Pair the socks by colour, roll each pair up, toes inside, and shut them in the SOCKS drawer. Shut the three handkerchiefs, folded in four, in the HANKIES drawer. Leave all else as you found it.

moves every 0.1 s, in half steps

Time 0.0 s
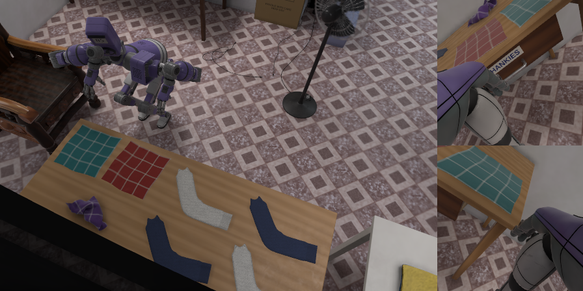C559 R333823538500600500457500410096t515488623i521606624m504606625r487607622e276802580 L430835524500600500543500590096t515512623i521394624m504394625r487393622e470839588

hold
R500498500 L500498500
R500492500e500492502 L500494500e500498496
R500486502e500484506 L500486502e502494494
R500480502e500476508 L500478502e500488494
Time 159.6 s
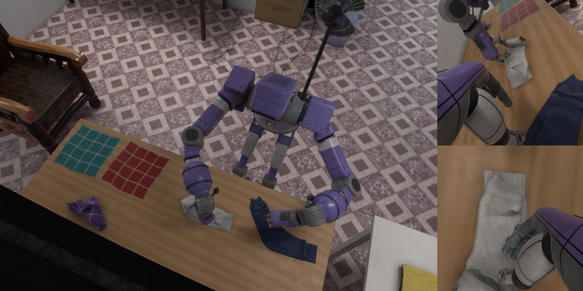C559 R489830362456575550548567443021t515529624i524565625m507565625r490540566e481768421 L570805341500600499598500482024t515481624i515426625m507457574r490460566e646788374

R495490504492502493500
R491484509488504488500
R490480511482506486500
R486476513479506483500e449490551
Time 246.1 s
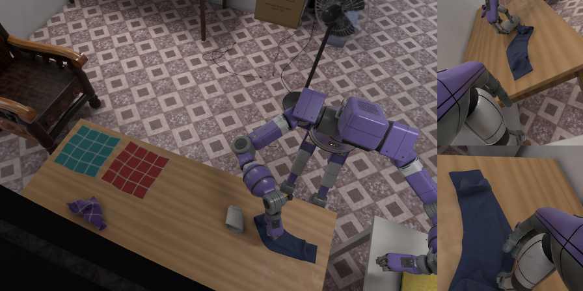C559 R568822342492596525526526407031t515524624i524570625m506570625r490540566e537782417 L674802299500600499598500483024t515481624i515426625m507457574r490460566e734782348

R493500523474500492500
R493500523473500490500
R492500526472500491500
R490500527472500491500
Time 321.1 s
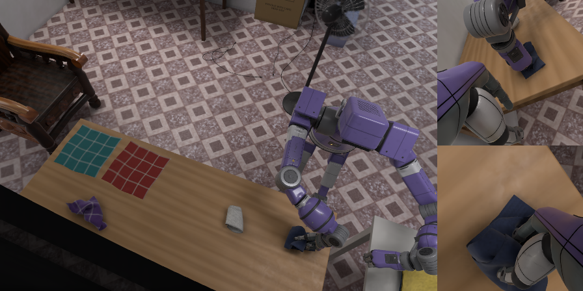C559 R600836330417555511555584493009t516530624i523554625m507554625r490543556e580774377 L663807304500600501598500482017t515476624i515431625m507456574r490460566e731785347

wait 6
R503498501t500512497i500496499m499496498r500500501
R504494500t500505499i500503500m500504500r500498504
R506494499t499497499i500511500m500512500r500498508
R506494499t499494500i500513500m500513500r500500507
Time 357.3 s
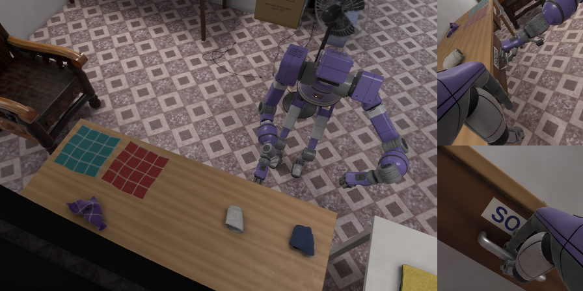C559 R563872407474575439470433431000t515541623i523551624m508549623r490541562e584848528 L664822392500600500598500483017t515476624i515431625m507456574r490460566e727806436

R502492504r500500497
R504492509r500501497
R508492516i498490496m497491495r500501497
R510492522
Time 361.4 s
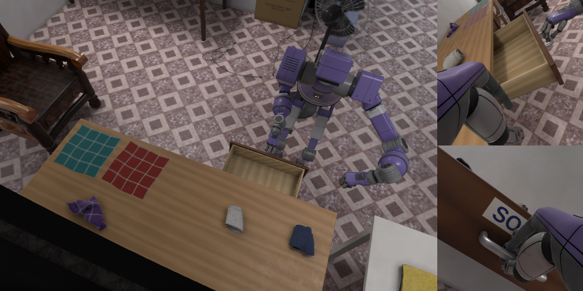C559 R584872458473574438471433432000t515542623i523551624m505548623r490542556e617838577 L664822393500600500598500483017t515476624i515431625m507456574r490460566e727806436

R503498501
Rr500501500
hold
R500500500
L500500500
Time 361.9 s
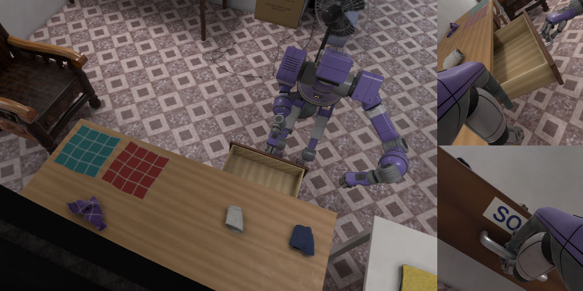C559 R584872458473574438471433432000t515543623i523551624m505548623r490543556e617839576 L664822393500600500598500483017t515476624i515431625m507456574r490460566e727806436

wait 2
R503496501t502514494i499494497m500495497
R505494502t501502499i500499500m500499500
R508492503t500499500i500501500m500501500e490498507
Rt501499500i500502500m500502500e488498508
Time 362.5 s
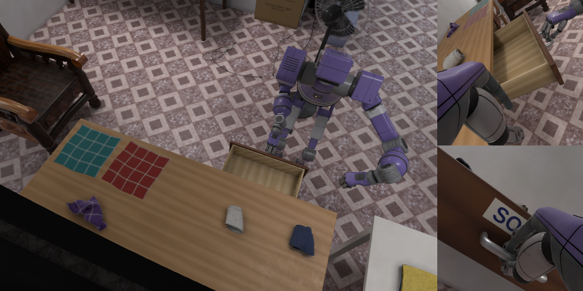C559 R585872458473574438471433432000t515539623i524552624m504549624r490543556e616838577 L663822392500600501598500483017t515476624i515431625m507456574r490460566e727806436

Rt500500499i500502499m500502499
Rt500500499i500502500m500502499
Rt500494500i501508501m500510500r500499503
Rt501487500i500514501m501517500r500499505
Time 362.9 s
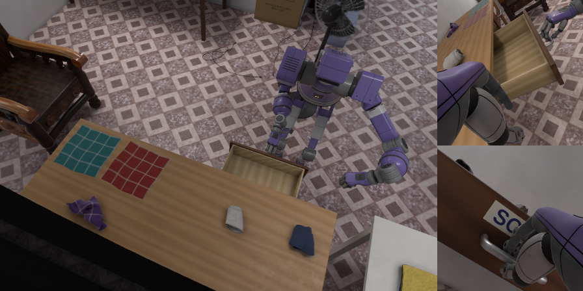C559 R585871458473574438471433432004t514536623i524556624m504555624r490543556e615838577 L663822392500600500598500483017t515476624i515431625m507456574r490460566e727806436

Rt501487501m502517501r500499505
Rt500494501m502508501r500499505
Rt500499501i500502501m501500501r500499505
Rr500499504
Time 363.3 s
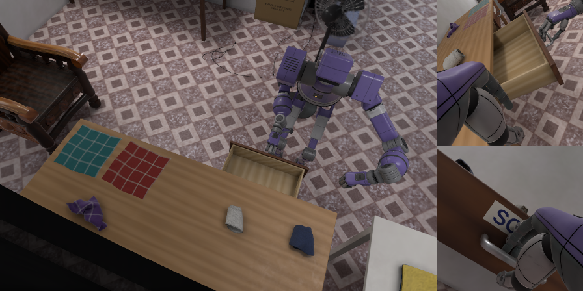C559 R585871458473574438471433432028t515525624i524568625m506569625r490541563e615838577 L664822393500600500598500483017t515476624i515431625m507456574r490460566e727806436

hold
Rr500499501e492500502
hold
Re485500505
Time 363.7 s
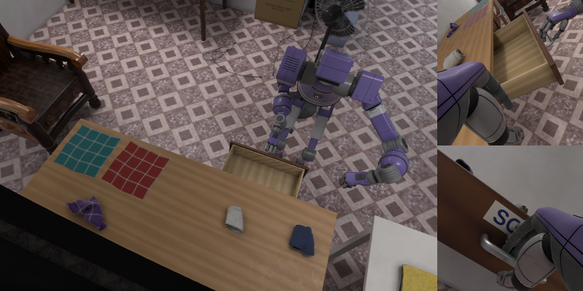C559 R585871458473574438471433432027t515526624i524568626m506568625r490540566e614838578 L663822393500600500598500483017t515476624i515431625m507456574r490460566e727806436

R501498502e480500505
Re480500505
hold
hold
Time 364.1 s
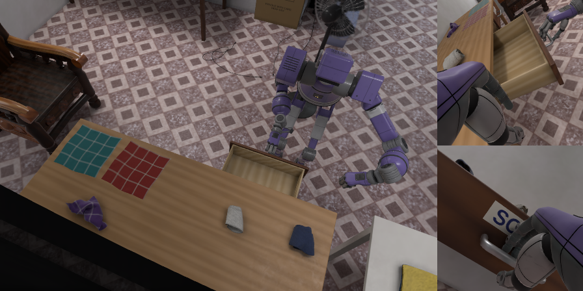C559 R586871459473574438471433432027t515526624i524568626m506568625r490540566e611838578 L664822393500600500598500483017t515476624i515431625m507456574r490460566e727806436

hold
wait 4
R503488512t500496500i500504500m500504500e483492515
R507476523499498498500t500490500i500510500m500510500e476484529
R504474522499492498500t500485500i500514500m500515500e463482530
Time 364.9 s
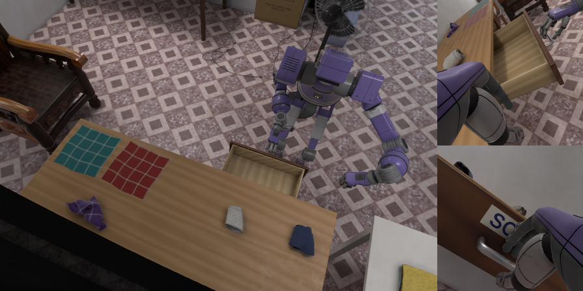C559 R586868461474574438471433432035t515522625i524572626m506572625r490540566e608836582 L663822392500600500598500483017t515476624i515431625m507456574r490460566e727806436

R496476515500486500500t500483500i500517500m500517500 L499498498
R489476510500478500500t500483500i500517500m500517500 L496498497
R486480507500474500500t500484500i500516500m500515500 L495498498
R485482505500472500500m500510500 L496498500
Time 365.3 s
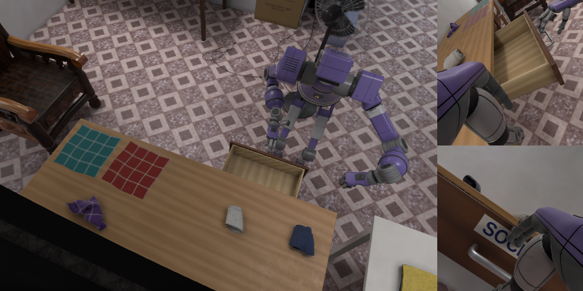C559 R585863464483574435482433428079t515500625i524594626m506594625r490540566e591832586 L663822392500600501598500483017t515476624i515431625m507456574r490460566e727806436

R486484504500472500500 L495496498
R485486505500472500500 L493496499
R484486508500470500500 L490496498
R479484508500470500500 L490498498
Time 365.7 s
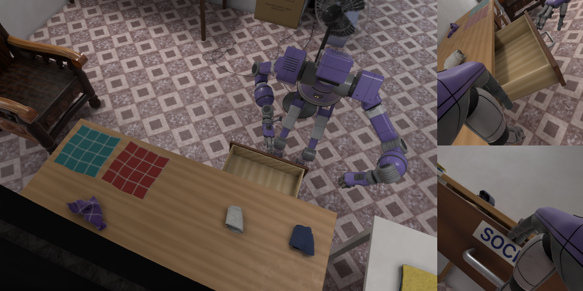C559 R582860465498574433498433426089t515495625i524599626m506599625r490540566e573825587 L661821392500600501598500483017t515476624i515431625m507456574r490460566e725805435

R477480508502472499500 L492498497
R473474508504472498500 L492496497
R468468508503472501500 L489496496
R463464511504472503500 L487498495
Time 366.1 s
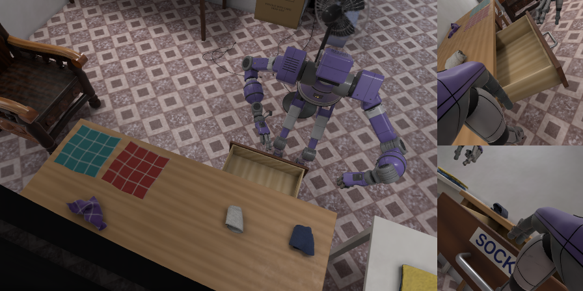C559 R577854467512575435514434426089t515495625i524599626m506599625r490540566e558814586 L659820391500600500598500483017t515476624i515431625m507456574r490460566e724805434

R460462510504472500500 L485498496
R462460504504472500500 L484496494
R466460503505472502500e458458482 L484498494
R473460499505472502500e463464478 L484498494
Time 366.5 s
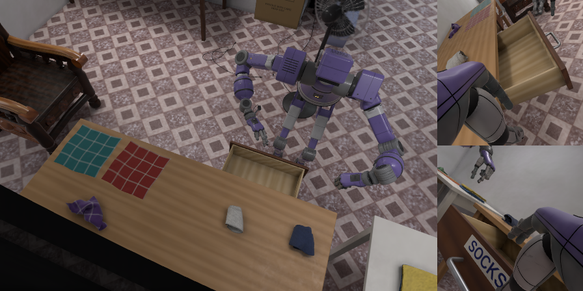C559 R569846469525578442531437429089t515495625i524599626m506599625r490540566e547802583 L656820390500600501598500483017t515476624i515431625m507456574r490460566e720805432

R480462494504474503500e460462470 L484498494
R486464484506476508500e450448459 L484498494
R490466478509480515500e448438451 L484498494
R492472477509486514500e461448459 L489496494
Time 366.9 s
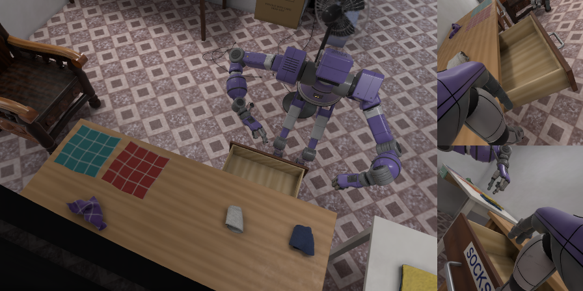C559 R566838466529582452547443433089t515495625i524599626m506599625r490540566e536791575 L652819389500600501598500482017t515476624i515431625m507456574r490460566e717805430

R492480479507490510500e472464464 L492498497
R492482479504492509500e476464463 L493498499
R492484479503492507500e476452463 L492498497
R488482479504492509500e485478472 L491500495
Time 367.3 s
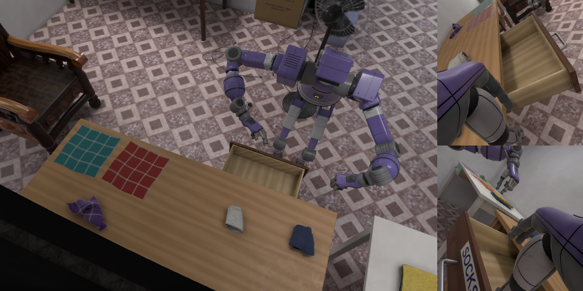C559 R564834462527586457556450434089t515495625i524599626m506599625r490540566e531782566 L651819388500600500598500483017t515476624i515431625m507456574r490460566e715804429

R485482474505490511500e494524478 L489500496
R489482472504490509500e500550476 L490498498
R487480468505490511500e500554467 L490498498
R483478459509488514500e499560445 L489498494
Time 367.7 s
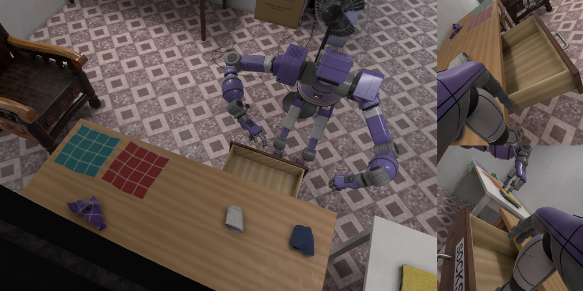C559 R561830456523590463564457437089t515495625i524599626m506599625r490540566e530790560 L648819387500600500598500483017t515476624i515431625m507456574r490460566e714804429

R476472445509484515500 L484498494
R473470438510482517500 L481500493
R473472438509482520500 L481500493
R477476438505480520500 L481498493500502500500
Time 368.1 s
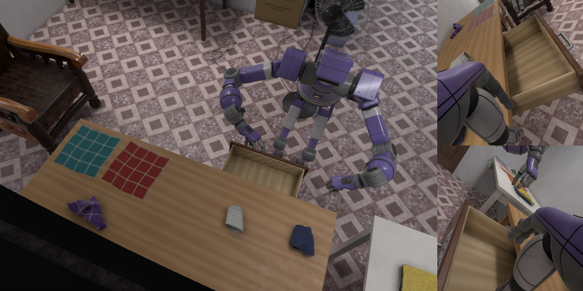C559 R555825444516595472577471443089t515495625i524599626m506599625r490540566e529800540 L645818386500600501598500483017t515476624i515431625m507456574r490460566e710804427

R478478435497478517500 L481498493500504500500
R479482432492478515500 L483500492500504500500
R481482427490478516500 L481500493500504500500
R484486428492480517500 L481500493498504501500
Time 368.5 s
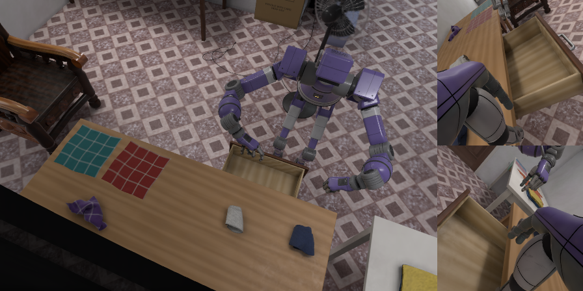C559 R551820429509595471589479459089t515495625i524599626m506599625r490540566e532801519 L641818384500600501598500480017t515476624i515431625m507456574r490460566e705802426

R486488432493482514500 L484500494498504501500
R489492443494486511500 L488500497500504500500
R491494458495490509500 L490500498
R495496476495494504500 L495500498
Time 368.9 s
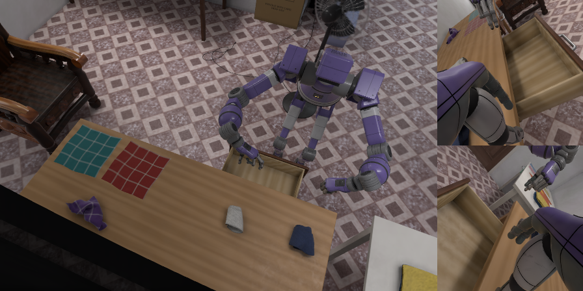C559 R548819416505595468594485470089t515495625i524599626m506599625r490540566e536797504 L638818383500600501597500477017t515476624i515431625m507456574r490460566e702802425

hold
hold
hold
B502500500
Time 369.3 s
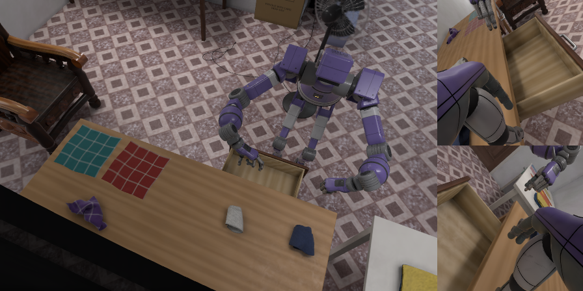C559 R548818415504594467595485471089t515495625i524599626m506599625r490540566e536796503 L637818383500600500597500477017t515476624i515431625m507456574r490460566e702802425

B510500500
B523500500
B538499499
B549499499
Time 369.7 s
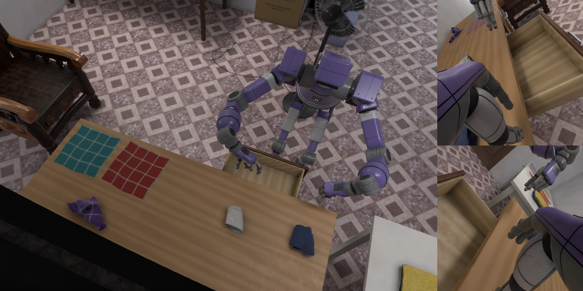C559 R544818408504594466595486471089t515495625i524599626m506599625r490540566e532797495 L634818376500600500597500477017t515476624i515431625m507456574r490460566e698802416

B555499499
R500500500 B560498499
B561498499
B558499499
